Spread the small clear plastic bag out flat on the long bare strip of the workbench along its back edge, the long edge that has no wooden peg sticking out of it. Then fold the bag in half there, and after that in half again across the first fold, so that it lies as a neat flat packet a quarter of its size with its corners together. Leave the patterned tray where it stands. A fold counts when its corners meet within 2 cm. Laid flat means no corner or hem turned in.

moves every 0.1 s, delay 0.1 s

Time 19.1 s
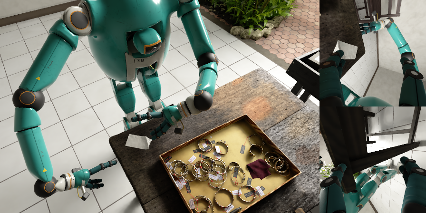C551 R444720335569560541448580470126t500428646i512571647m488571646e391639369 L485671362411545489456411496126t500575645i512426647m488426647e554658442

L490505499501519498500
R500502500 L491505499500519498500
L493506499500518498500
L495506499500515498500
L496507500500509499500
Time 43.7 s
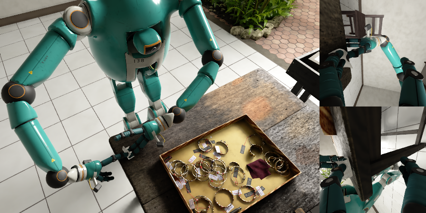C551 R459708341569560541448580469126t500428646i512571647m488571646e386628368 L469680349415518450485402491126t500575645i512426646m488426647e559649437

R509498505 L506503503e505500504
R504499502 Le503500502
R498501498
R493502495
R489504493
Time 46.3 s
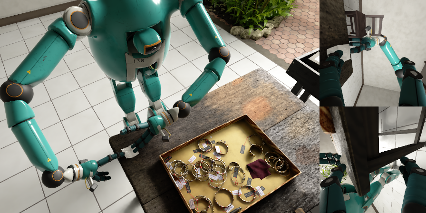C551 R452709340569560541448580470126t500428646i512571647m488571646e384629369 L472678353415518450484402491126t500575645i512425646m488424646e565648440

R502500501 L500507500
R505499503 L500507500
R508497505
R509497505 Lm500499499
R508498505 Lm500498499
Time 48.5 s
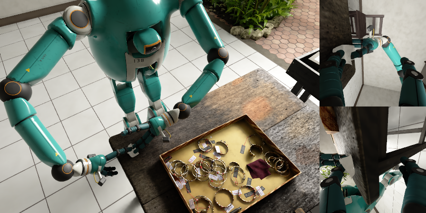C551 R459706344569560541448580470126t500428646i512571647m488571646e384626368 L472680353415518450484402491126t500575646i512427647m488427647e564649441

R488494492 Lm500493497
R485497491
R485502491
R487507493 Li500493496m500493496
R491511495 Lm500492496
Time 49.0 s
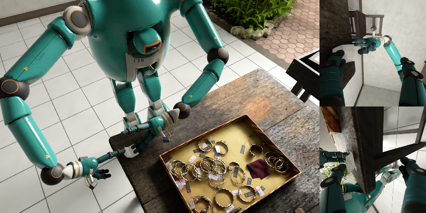C551 R452705340569560541448580470126t500428646i512571647m488571646e383626369 L472680353415518450484402491126t500575646i512427647m488427647e564649441

R495513496 Li500492496
R498513498
R500510500
hold
Lm500492497
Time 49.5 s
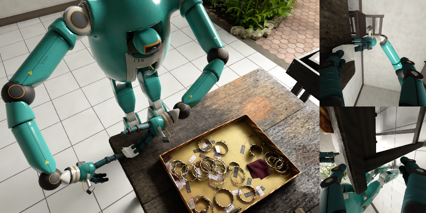C551 R450710339569560541448580470126t500428646i512571647m488571646e385630369 L472680353415518450485402491126t500575646i512426646m488426646e564649441

Li500492497
hold
R505501496
R511501492
R513501493
R511501496
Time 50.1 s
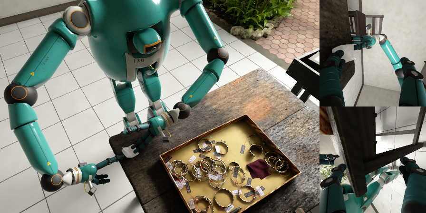C551 R453711337569560541448580470126t500428646i512571647m488571646e388632368 L472680353415518450485402491126t500575646i512426647m488426647e564649441

R508501500
R507500503
R507499505
R506499506
R504498507
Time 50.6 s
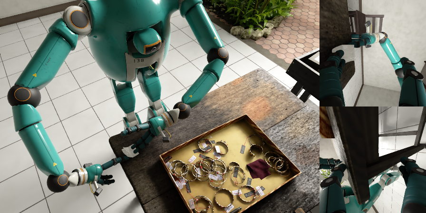C551 R457711338569560541448580470126t500428646i512571647m488571646e389632367 L472680353415518451485402491126t500575646i512426647m488426647e564649441

R502497507 Lm500492497
R501498505
hold
R500500500
hold
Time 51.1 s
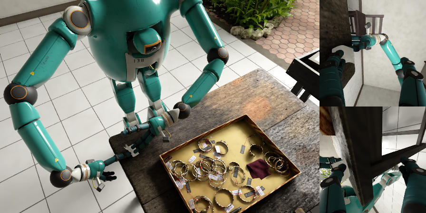C551 R458710340569560541448580470126t500428646i512571647m488571646e387630368 L472680353415518451485402491126t500575645i512426647m488426647e564649441

Lm500492496
R500499501 L500504500500499500500
R500496504
R501495506
R502495506e496491499 Lm500492496
R504496506
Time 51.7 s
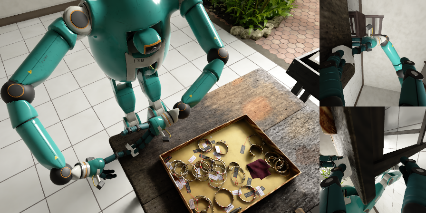C551 R459708343569560541448580469126t500428646i512571647m488571646e385628368 L472680353415518450485402491126t500575645i512426647m488426647e564650441

R505497506
R506498505
R506500504
R504502502
R502503501
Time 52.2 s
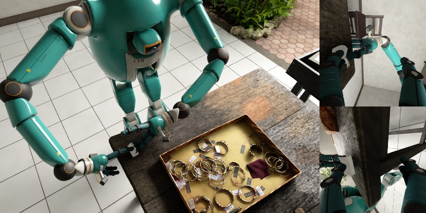C551 R462707345569560541448580469126t500428646i512571647m488571646e385627368 L472680353415518450485402491126t500575645i512426647m488426646e564650441

R500503500 Li500492496
hold
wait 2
L501501500
L501499500
R500501500 L502498501
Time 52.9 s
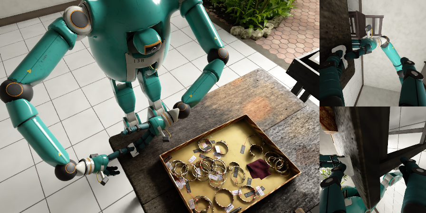C551 R462708345569560541448580470126t500428646i512571647m488571646e385627368 L472679353415518450485402491126t500575645i512424645m488424646e564649441

R501501500 L505498503i500495498
R501502500 L507499504i500497499
R501502500 L508500504i500499500m500498500
R501503500 L508501505m500500501
R501505500 L508502505i500501501m500501501
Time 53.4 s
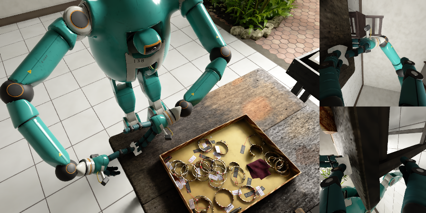C551 R462709345569560541448580469126t500428646i512571647m488571646e385628368 L475679355415518450485402491126t500575645i512421645m488421645e568649443

R500505500 L505502503i500502501m500501500
R499505500 Li500502501m500501500
R499505500 L501500500i500502500m500501500
R500505500 Lm500502500
R500504500 Li500502501m500502501
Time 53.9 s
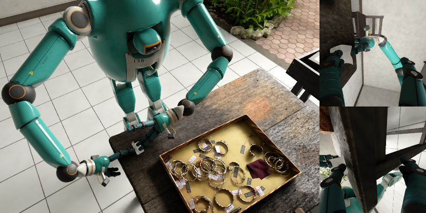C551 R462711345569560541448580469126t500428646i512571647m488571646e386630368 L477679356415518450485402491126t500575646i512425646m488424646e569649444

R500504500
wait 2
Rt500503501
hold
Rt500504501
R500499500 L500497500
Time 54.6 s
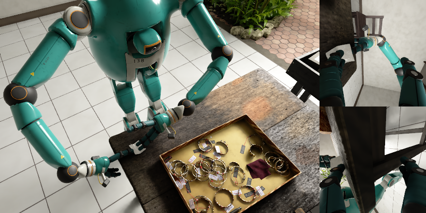C551 R462712345569560541449580470126t500426645i512571647m488571646e387631368 L477679356415518450485402491126t500575646i512426647m488426647e569649444

R500497500t500505501 L501493500
R500497499 L503491502
R499498499t500503501 L505493504
Rt500502501 L508497504
Rt500501501 L509500505
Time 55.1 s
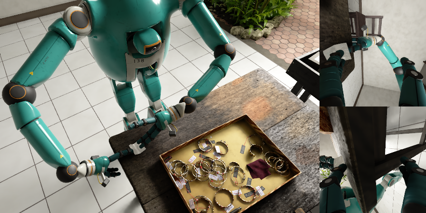C551 R462711345569560541448580470124t500430646i512571647m488571646e386630368 L480676358415518450485402491126t500575646i512426647m488426647e572646445

hold
hold
Rt500500501 L500500500
Rt500499500
L500501500500499500500
L499504500500492500500
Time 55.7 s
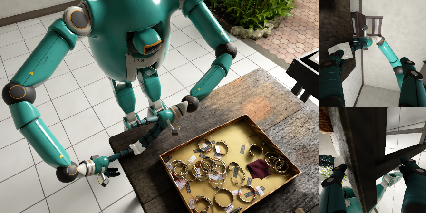C551 R462711345569560541448580470125t500429646i512571647m488571646e386630368 L481676358416518449485402491126t500575646i512426647m488426647e573647446

L498507501500485500500
Rt500499499 L498508501500488500500
L499508501
L500507500
L500507499
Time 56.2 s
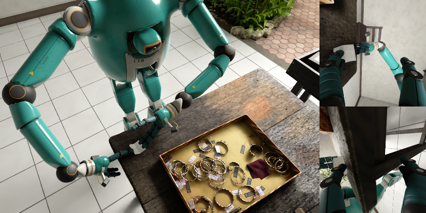C551 R462711345569560541448580470126t500428645i512571647m488571646e386630368 L480680358424518437486402489126t500575646i512426647m488426647e573651449

R501499499 L498504498500502500500
R501499498 L496503497500503500500
R501498497 L495502496500504500500i500497498m500497498
R501497498 L495502496500504500500m500496498
R501495499 L496501496500503500500i500495498
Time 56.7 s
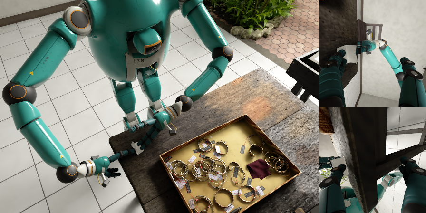C551 R462710344569560541448580470126t500428645i512571647m488571646e386629368 L478681357421518442486402490126t500575646i512429648m488429648e570652447

R500494499 L496501497500503500500i500495498m500494498
R500494500 L496501497500503500500i500494498
R500495502 L496502496500503500500m500494497
R500496503 L496502496500504500500i500494497
R500498502 L495502496500504500500m500493497
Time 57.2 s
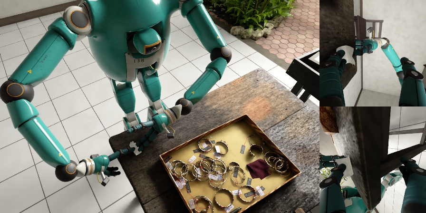C551 R462707345569560541448580469126t500428645i512571647m488571646e385627368 L476680355418518446485402491126t500575646i512428647m488428647e568651444

R500500502 L495502496500503500500i500493497e493495492
R501501502 L496502496500503500500m500493497e494495493
R501502501 Li500493497m500493497e496499496
R501504501 L499503499m500493497
hold
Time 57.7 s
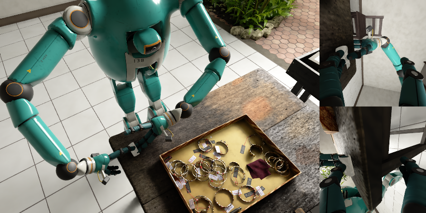C551 R463708346569560541448580470126t500428645i512571647m488571646e385628368 L475680354415518450485402491126t500575646i512427646m488427647e566649442

hold
hold
R499501499
R499503499
R500504500 Li500493498
R500503500 Lm500493497
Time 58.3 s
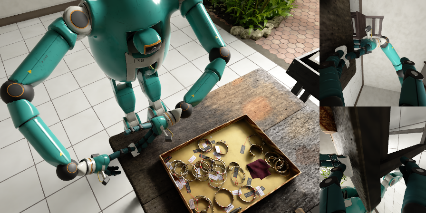C551 R463709346569560541448580469126t500428645i512571647m488571646e385628368 L475680354415518450485402491126t500575645i512426646m488426646e566649441

R500503499
R500503499
Lm500493498
R500501500
hold
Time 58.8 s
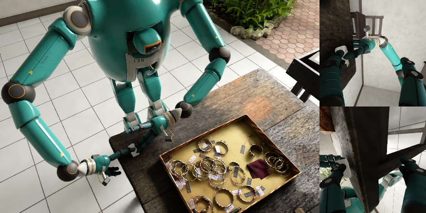C551 R463710346569560541448580470126t500428645i512571647m488571646e386629368 L475680354415518450485402491126t500575645i512426647m488426647e566649441

hold
hold
R500502499 Lm500493496
R500504499
R500505500t500501501 Li500493496
R499504500
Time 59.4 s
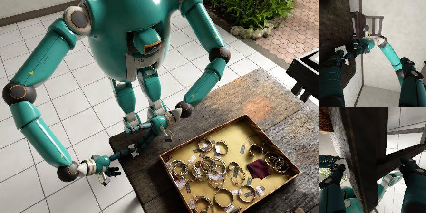C551 R463711346569560541448580470126t500426645i512571647m488571646e386630368 L475680354415518450485402491126t500575645i512426647m488426647e566649441

R499505500
R500505500t500503501
L500501500
Rt500506502 L500499500
Rt500507502 L502498501m500493497
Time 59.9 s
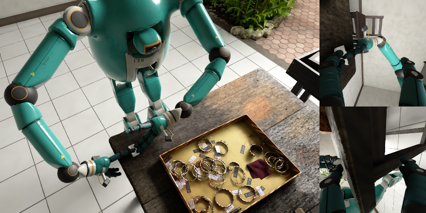C551 R462712345569559541449581470126t500424644i512571647m488571646e387631368 L474679354415517450485402491126t500575645i512424645m488424646e566649441

Rt500508503 L505498503
R500502500t500509503 L507498504i500497499m500496498
Rt500509503 L508498504i500499500m500498499
Rt500510503 L508497505i500502501m500500501
L508495505i500505502m500504502
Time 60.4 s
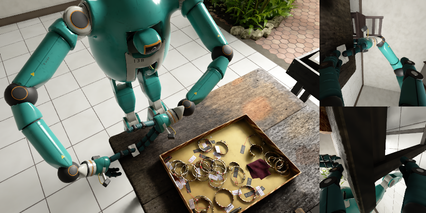C551 R463712345569559541449581470126t500425644i512571647m488571646e387631368 L478678356416518450485402491126t500575645i512420644m488420644e570648443

Rt500511503 L506492503i500505502m500506502
Rt500511504 L502491501500501500500i500504502m500506502
Rt500511504 L500494499
Rt500512504
L500500500
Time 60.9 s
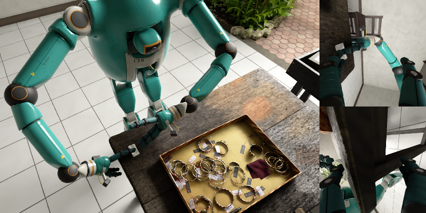C551 R463712346570559541449581470126t500426645i512571647m488571646e387631368 L480675357415518450485402491126t500575646i512426647m488426647e572645444

hold
Rt500513504 L500500499
L499499495
Rt500514504 L497498491
L496497486
Rt500514504 L495496482
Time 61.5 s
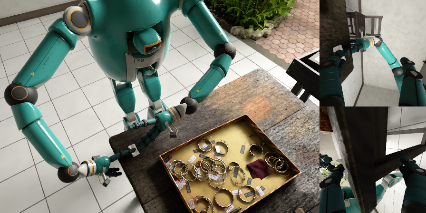C551 R463712346570559541450581470126t500426645i512571647m488571646e387631368 L479674354415518450485402491126t500575646i512426647m488426647e570644441

Rt500514504 L494497481
Rt500515504 L493499482
L493504485
L494507489
L497509494
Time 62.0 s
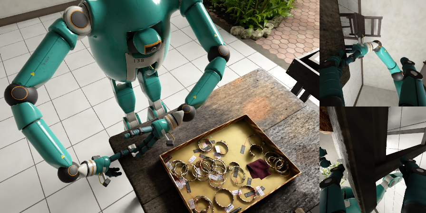C551 R463712346570559541450581470126t500427645i512571647m488571646e387631368 L475675345415518450485402491126t500575646i512426647m488426647e561645436

Rt500515505 L499510498
L500510499
Rt500516505 L500509499
L501509500
Rt500516504 L501509501
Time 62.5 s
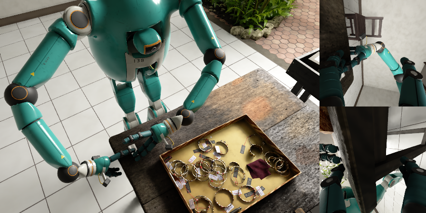C551 R463712346570558541450581470126t500427646i512571647m488571646e387631368 L475680345415518450485402491126t500575646i512426647m488426647e559648436

L501506500
hold
Lm500497499
Li500497499m500496499
L499499499i500496498m500495498
L499494499
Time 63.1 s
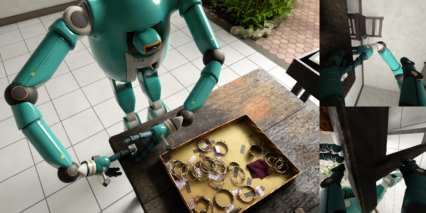C551 R463712346570558541450581470126t500427646i512571647m488571646e387631368 L475680345415518450485402491126t500575646i512427647m488428648e559648436

L499490499m500495498
Rt500516504 L500488500i500499500m500498499
L503487504i500501501m500501501
L506487509m500502501
L507491515
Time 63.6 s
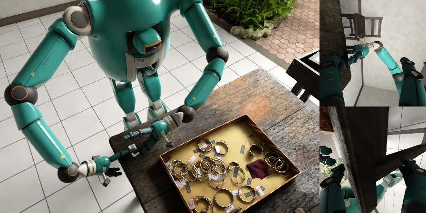C551 R463711346570558541450581470126t500428646i512571647m488571646e387631368 L476674347415518450485402491126t500575645i512425647m488425646e564644437

Rt500516503 L507496519
L504500513
hold
Rt500516504
L500500499
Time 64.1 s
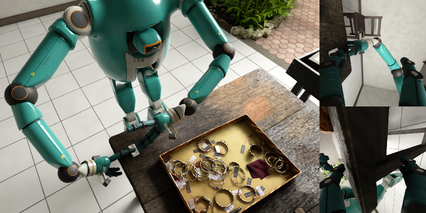C551 R463712346570558541450581470126t500428645i512571647m488571646e387631368 L478673352415518450485402491126t500575645i512426647m488426647e569644440

L500500500
L497500502
L492501505
L486502509
Rt500516505 L481502513
L480504511
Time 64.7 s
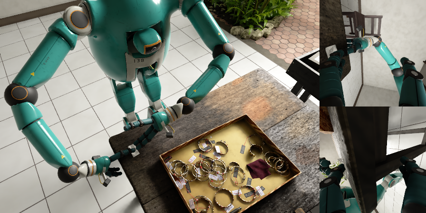C551 R463711346570558541450581470126t500428645i512571647m488571646e387631368 L473673356415518450485402491126t500575645i512426647m488426647e569645441

L482507506
L488510502
L495510499
L499509499
Rt500517504 L500508499
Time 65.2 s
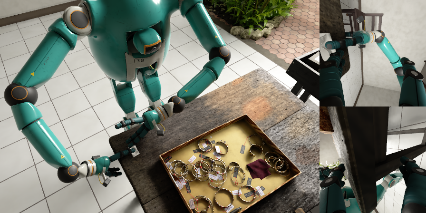C551 R463711346570558541450581470126t500428646i512571647m488571646e387631368 L467678358415518450485402491126t500575645i512426647m488426647e565649441

L501510500
L501510500
L500506500
Rt500516504 Li500498499
Li500496498
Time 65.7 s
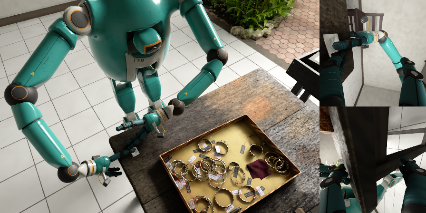C551 R463711346570558541450581470126t500428646i512571647m488571646e387631368 L467681358415518450484402491126t500575645i512429648m488429648e564651442

Lm500496498
L499498499i500495498m500495498
Rt500515504 L499494498i500494497
L499490498m500495498
L500488499i500499500m500500499
L503490500i500501501m500501500
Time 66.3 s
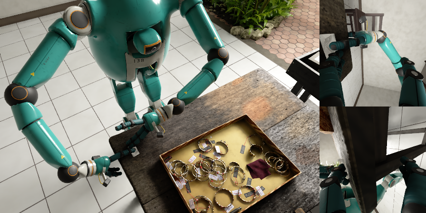C551 R463711346570558541450581470126t500428646i512571647m488571646e387631368 L467677358415518450485402491126t500575646i512424645m488424646e565648440

L507492499i500502501m500502501
L511493494
L516494488
Rt500515504 L517496481
L516499477
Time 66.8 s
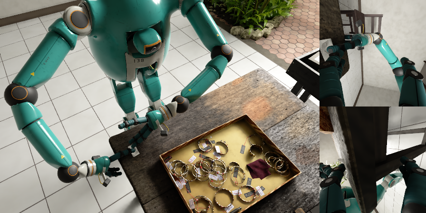C551 R463711346570558541450581470126t500428646i512571647m488571646e387631368 L474673353415518450485402491126t500575645i512426646m488426647e567645440

L512504480
L508508486
L504510492
L502511496
Rt500514504 L500510498
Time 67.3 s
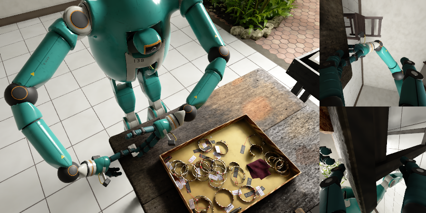C551 R463711346570558541450581470126t500428646i512571647m488571646e387631368 L477676347415518450485402491126t500575645i512426646m488426647e563647438

L500509499
L501508500e498501500
R499504500 L501508500
R499501500 L500505499
R498498500 L500504500
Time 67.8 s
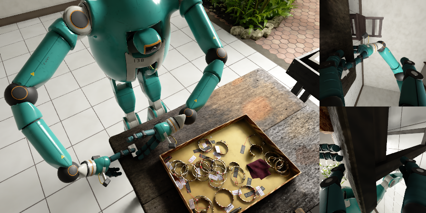C551 R463711346570559541450581470126t500428646i512571647m488571646e386631368 L478680347415517450485402491126t500575645i512427647m488428648e561648438

R498495500 Lm500497499
R498492499t500510503 Li500497499m500496498
R497491499t500506502 Lm500495498
R495490498t500501500 Li500496499m500494498
R490491494t500492497 Li500495499m500494498
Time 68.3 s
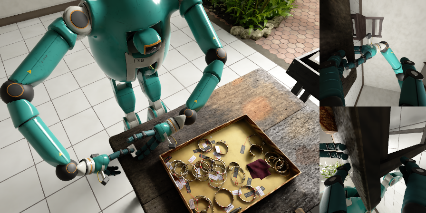C551 R462707345569560541448580470114t500440649i512571647m488571646e384627368 L478681347415518450485402491126t500575646i512428647m488429648e561648438

R484494490t500489496 Li500495498m500493497
R480498488t500490497 Li500495498
R481499488e500498499 Lm500493497
R488500492 Li500494498m500493497
Lm500492497
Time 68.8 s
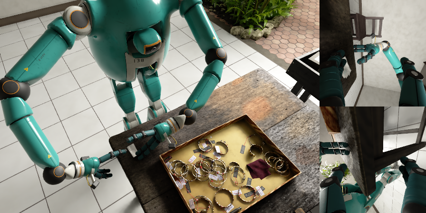C551 R453705340569560541448580469126t500428646i512571647m488571646e383625368 L478680347415517450485402491126t500575646i512428648m488428647e562648438

Li500494497m500492496
hold
Li500494497m500492496
Li500493497m500491496
L500501500
L500498500
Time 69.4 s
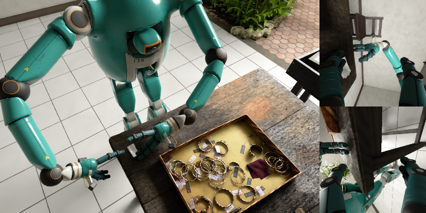C551 R453705340569560541448580470126t500428646i512571647m488571646e383625368 L477680346415517450485402491126t500575646i512425646m488426646e561648438

L500494500i500494497m500492497
L500491500
L500490500i500502501m500498500
R500500500 L501491502i500504502m500505502
L503492505501500499500i500505502m500507503
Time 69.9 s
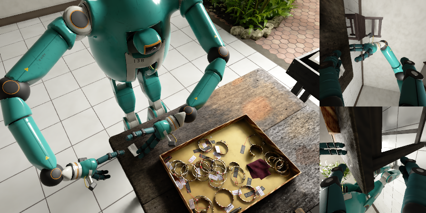C551 R453705340569560541448580469126t500428646i512571647m488571646e383625368 L478676347415518450484402491126t500575645i512423645m488420644e564645438

L504492511
L506492515501500498500
L507495519502500496500
L506496517502500496500
L504499513502500498500
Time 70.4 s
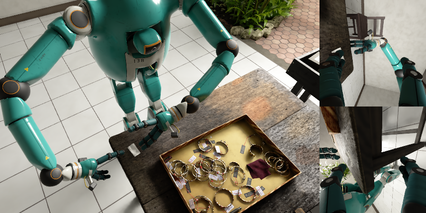C551 R453705340569560541448580469126t500428646i512571647m488571646e383625368 L481672355417524450479403488126t500575645i512426646m488425646e573638441

L502499507
hold
hold
L500501500
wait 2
L496500499500498500500
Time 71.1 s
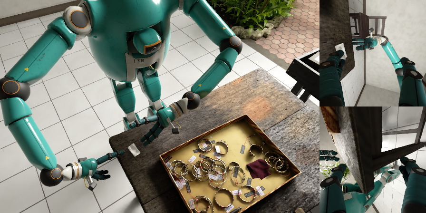C551 R453705340569560541448580470126t500428646i512571647m488571646e383625368 L481672357417524451479403488126t500575645i512426646m488425646e575637441

L491501497499496501500
L483503495498493502500
L477504494498490503500
L478504495498489503500
L483506496498491503500
